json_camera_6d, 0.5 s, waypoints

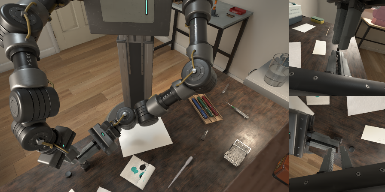R -233 202 640, 20 56 81, -26 82 -51, 18. L -220 216 671, -73 63 -26, -65 -54 53, 7. Base. Camera 707, 0 -71 -71
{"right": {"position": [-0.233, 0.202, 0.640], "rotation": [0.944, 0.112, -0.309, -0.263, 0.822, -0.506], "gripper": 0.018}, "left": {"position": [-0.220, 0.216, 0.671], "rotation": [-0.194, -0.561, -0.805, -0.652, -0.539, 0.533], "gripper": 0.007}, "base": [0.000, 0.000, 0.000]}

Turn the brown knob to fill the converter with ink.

{"right": {"position": [-0.233, 0.202, 0.640], "rotation": [0.945, 0.112, -0.309, -0.263, 0.822, -0.506], "gripper": 0.018}, "left": {"position": [-0.220, 0.217, 0.673], "rotation": [-0.193, -0.561, -0.805, -0.652, -0.540, 0.533], "gripper": 0.000}, "base": [0.000, 0.000, 0.000]}
